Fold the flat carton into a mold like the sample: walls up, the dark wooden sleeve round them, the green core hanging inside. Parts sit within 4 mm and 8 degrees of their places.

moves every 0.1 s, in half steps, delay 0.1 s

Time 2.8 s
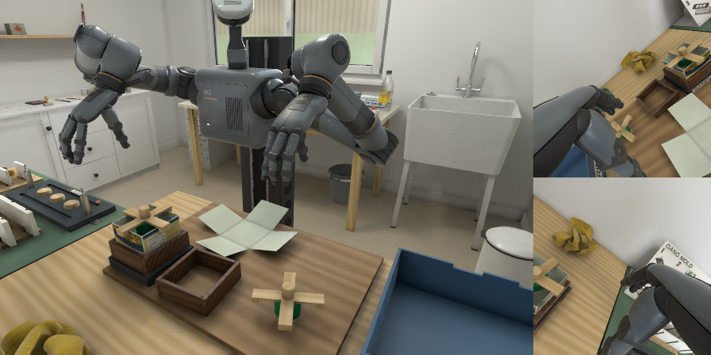C523 R406558424499600500441500419096t517487622i529606624m506607625r482607621e369522517 L510557397500600500559500581096t517513622i529394623m506393625r482393621e575569461

hold
B500500505
B500500516
B500500533
R504500499 L504500501 B500500549
B500500561
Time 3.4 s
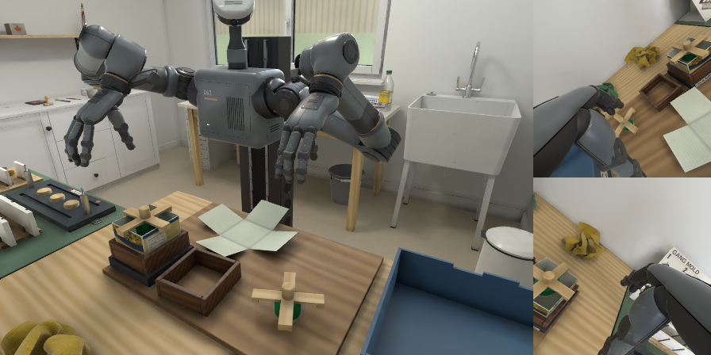C523 R413558420500600500446500416096t517487622i529606624m506607625r482607621e370522512 L519557399500600500554500584096t517513622i529394623m506393625r482393621e578569465

L506500501 B500500568
R502498500 B500500571
B500500570
B500500566
B500500557
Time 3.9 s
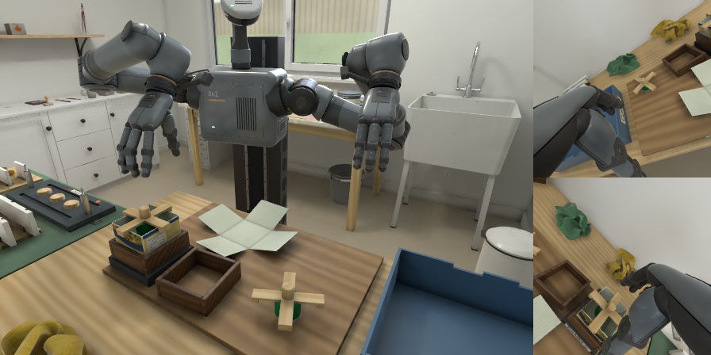C523 R447558406499600500468500405096t517487622i529606624m506607625r482607621e382522485 L555557413500600500531500595096t517513622i529394623m506393625r482393621e595569491

B500500544
R496500501 L496500499 B500500528
B500500511
R494500499 L494498497
hold
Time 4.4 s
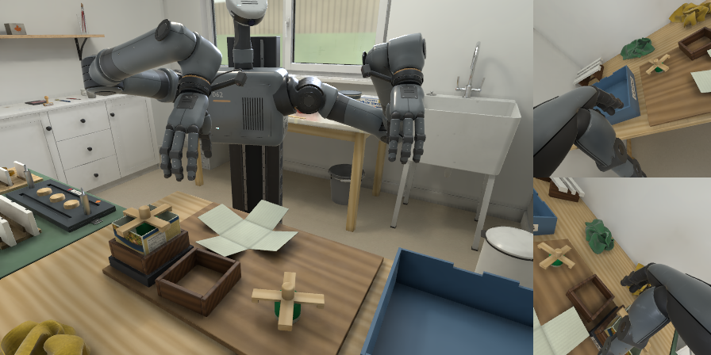C523 R464558403499600500480500402096t517487622i529606624m506607625r482607621e392522472 L571557423500600499520501598096t517513622i529394623m506393625r482393621e602569508

R498500500
hold
hold
L500500502
hold
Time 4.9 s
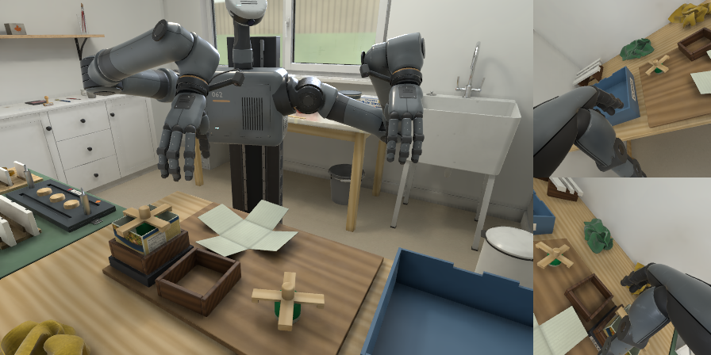C523 R463558403499600500480500402096t517487622i529606624m506607625r482607621e391522472 L570557422500600500520500598096t517513622i529394623m506393625r482393621e602569507

hold
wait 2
R506502501501502496500
R514504500502502488500
R527508498503504478500e500506498
R539510498507508469500e502504498
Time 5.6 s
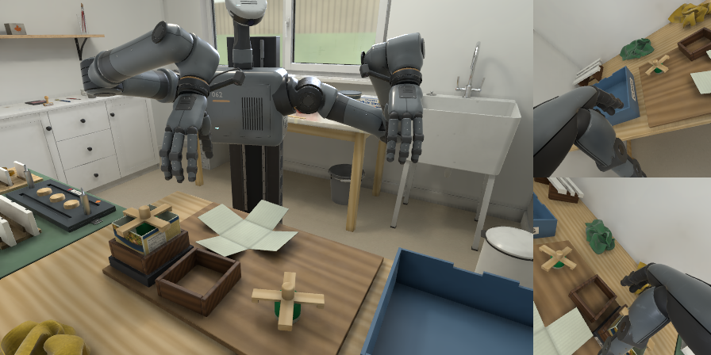C523 R466559403505600501478502402096t517487622i529606624m506607625r482607621e392523472 L570557422500600500520500598096t517513622i529394623m506393625r482393621e602569507

R549510499510514459500e503510496
R559508498511518449500e501516496
R567502496515522439500e501516496
R572496492520526432500e503520494
R573482484527534423500e503522494
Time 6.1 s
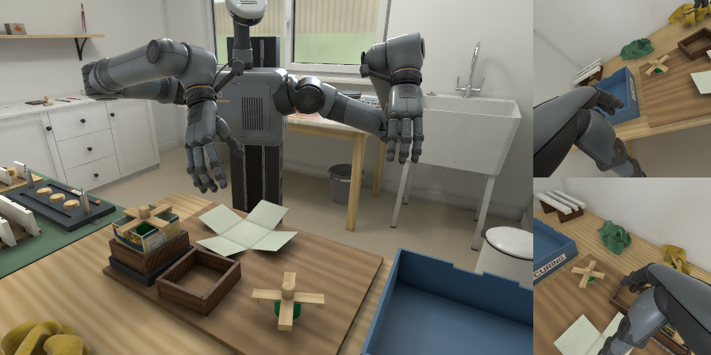C523 R483560402549587507469525408096t517487622i529606623m506607625r482607621e392526471 L570557422500600500520500598096t517513622i529394623m506393625r482393621e602569507

R572472476534542416500e505522495
R563462467539548409500e503528494
R551450453546554404500e503532494
R533440436553560397500e505530495
R517432422556560393500e507534495
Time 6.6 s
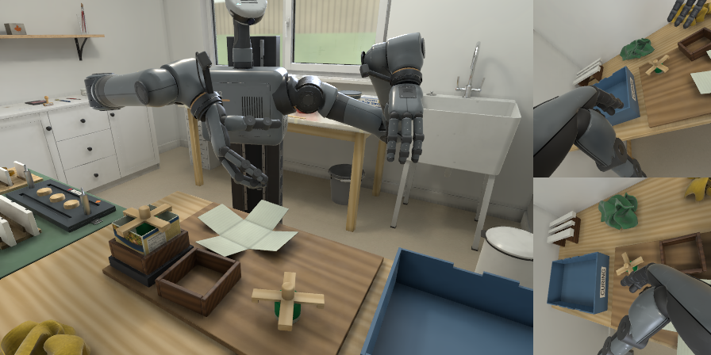C523 R502548393597522493478578441096t517487622i529606623m506607625r482607621e394532469 L570557422500600500520500598096t517513622i529394623m506393625r482393621e602569507

R502424415548554394500e511540494
R488418417535548396500e513542492
R466422416529546399500e515546494
R442436413531550399500
R425452414544550391500
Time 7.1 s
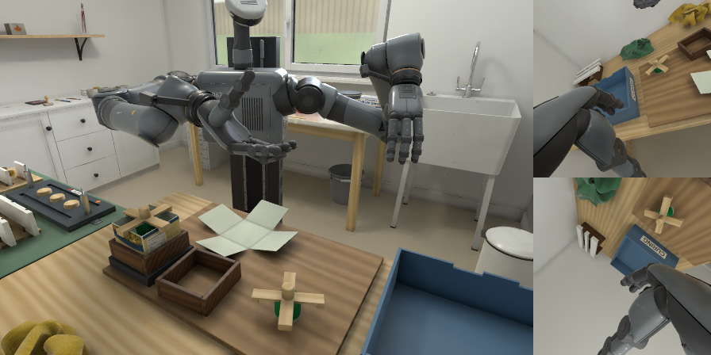C523 R497525369565448445544585471096t517487622i529606623m506607625r482607621e398542467 L570557422500600500520500598096t517513622i529394623m506393625r482393621e602569507

R426468425561546373500
R438492441575538357500
R450526454582532350500e550540493
R460564466584532352500e553540496
R475594480585534359500e553538498
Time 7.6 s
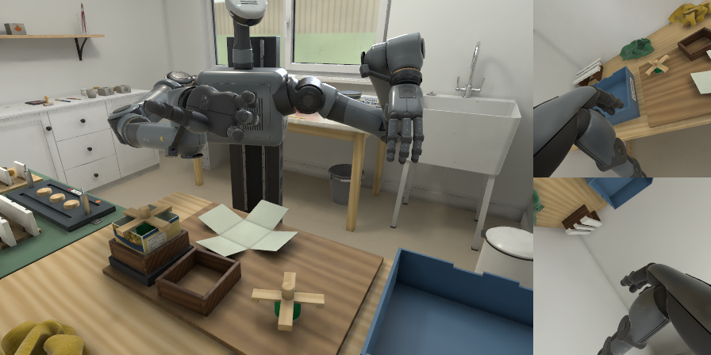C523 R478525350477479405597505475096t517487622i529606623m506607625r482607621e408553465 L570557422500600500520500598096t517513622i529394623m506393625r482393621e602569507

R492618499586536367500e551534499
R512626516584538379500e548530503
R524622530582542393500e548520503
R519606533577548412500e545498496
R495570520566556437500e538464489
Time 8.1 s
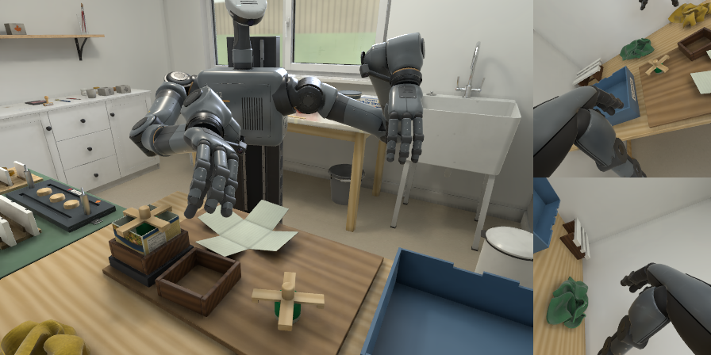C523 R478559353480578441545454424096t517487622i529606623m506607625r482607621e421562465 L570557422500600500520500598096t517513622i529394623m506393625r482393621e602569507

R469530506552560461500e535436485
R455502504540560473500e528428486
R452486509531556478500e522432489
R456480514527552484500e523438497
R462476515520546487500e522448499
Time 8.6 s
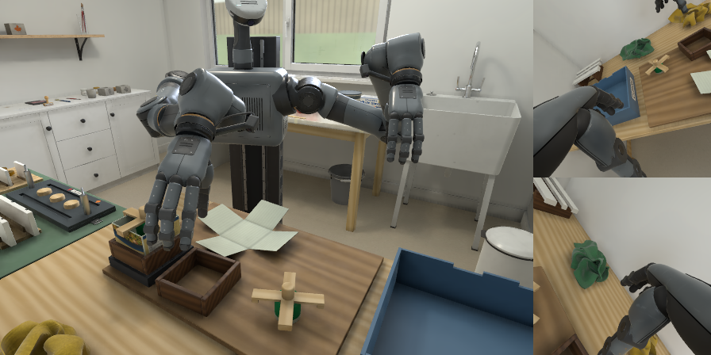C523 R470565357492599486485485402096t517487622i529606623m506607625r482607621e429548462 L570557422500600500520500598096t517513622i529394623m506393625r482393621e602569507

R470478514516538488500e520458501
R476480513512530490500e514468500 Le502498502
R482484512507522493500e510476501
R489488508505516497500e508484501 Le500502500
R495494505
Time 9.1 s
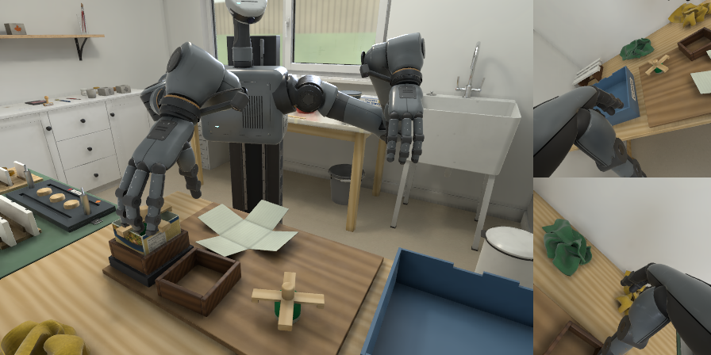C523 R463560361500600499456499410096t517487622i529606623m506607625r482607621e433537462 L570556422500600500520500598096t517513622i529394623m506393625r482393621e602568508

hold
hold
hold
hold
hold
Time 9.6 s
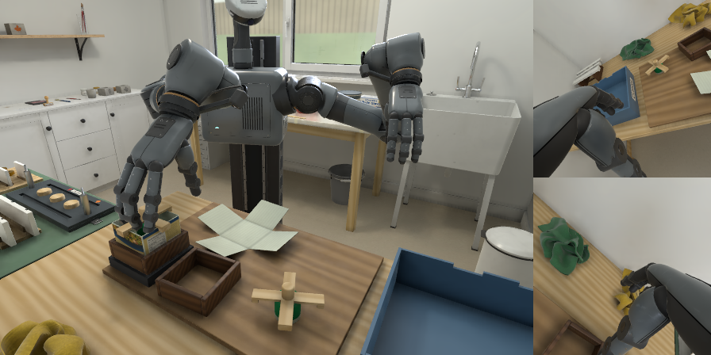C523 R463560362500600500454500411096t517487622i529606623m506607625r482607621e433536462 L570557422500600500520500598096t517513622i529394623m506393625r482393621e602569507

B500500501
B500500511
B500500528
R504500501 L502500502 B500500547
L506500503 B500500554
L506500503 B500500548
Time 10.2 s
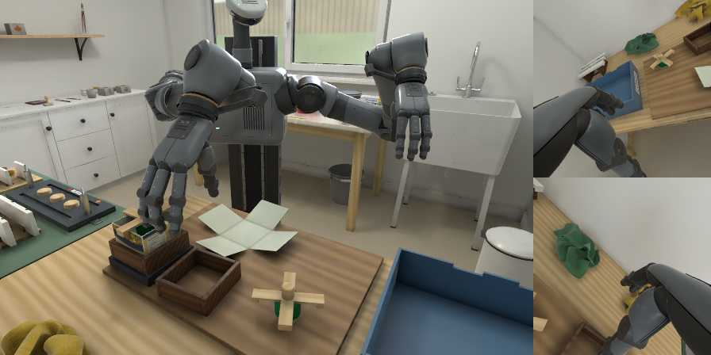C523 R475560360500600500461500408096t517487622i529606623m506607625r482607621e439536459 L578557428500600500513500599096t517513622i529394623m506393625r482393621e604569516

B500500531
R492500499 B500500512
R490500497 L492498497
hold
hold
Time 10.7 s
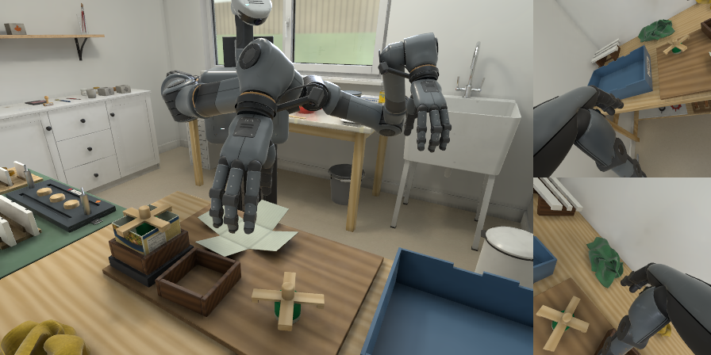C523 R495560361499600500470500404096t517487622i529606623m506607625r482607621e449536455 L590557439500600499503501600096t517513622i529394623m506393625r482393621e607569528

hold
hold
R498500502
hold
hold
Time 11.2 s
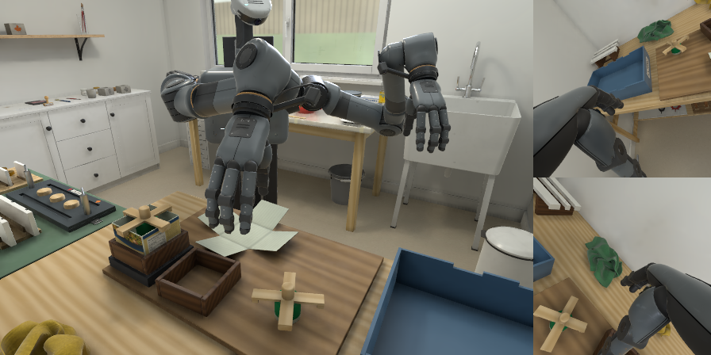C523 R494560361500600500470500405096t517487622i529606623m506607625r482607621e448536455 L590557439500600500503500600096t517513622i529394623m506393625r482393621e606569528

L500500500
Li500499500
Lt500504498i501494497m500497498r500499500
Lt500513494i501487493m500490494r499494497
Lt500519489i502481488m500486491r499488492
Lt500519487i502480485m500480486r498480486
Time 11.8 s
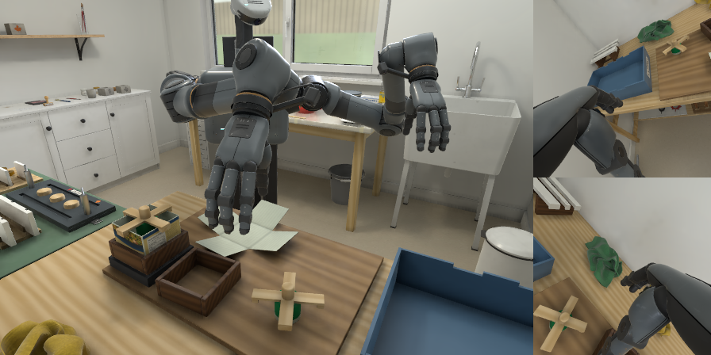C523 R494560361500600500470500405096t517487622i529606623m506607625r482607621e448537455 L590557438500600500503500600096t517520619i530388621m506387621r482390619e606569528

Lr498485489
Lt500508493i501493492m500490492r499492493
Lt500504497r499495495
Lt500502498
hold
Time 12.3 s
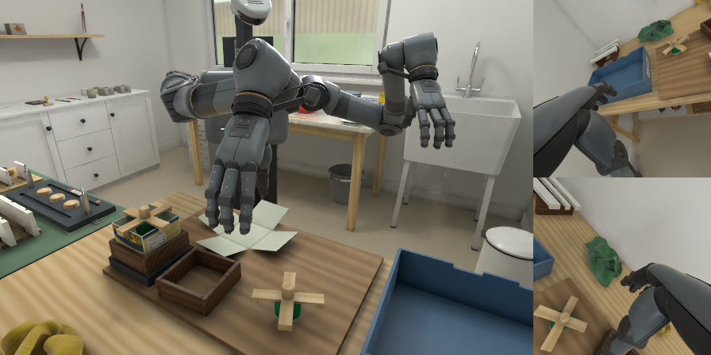C523 R494560361500600500470500405096t517487622i529606623m506607625r482607621e448537455 L590557439500600500503500600096t517536608i532371606m506369608r480371606e607569528

hold
R494504501 L490502497500502500500
R490508501500502500500t500502501i500498501m500497500r500497500 L477508493500504500500t500497502i500502503m500503503r500502502
R480514499t500504501m500499500r500496500 L456514486500508500500t500497503i500502502m500502501
R472518500500504500500t500512503i500494502m500497501r500495500 L440520479500512500500t500498501m500502502
R470524500t500502501i500497501m500496500 L431524476500514500500t500498501i500502501m500501500r500503503
